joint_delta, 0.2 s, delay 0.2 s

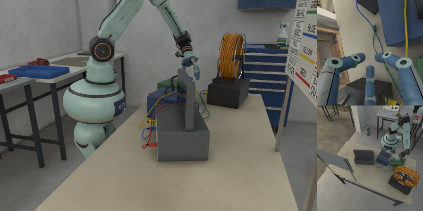R joints -35 27 113 119 -59 140, 452 112 182, 37 -61 -70, -35 61 -71, 22, tips 0 -19 146, 16 9 146, -16 10 147. Torso joints 297. Base. Camera 627 -1192 493, -26 90 -34, 96 27 0

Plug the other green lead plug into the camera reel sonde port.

R609564395597534454501t500499500i501500500m500500499
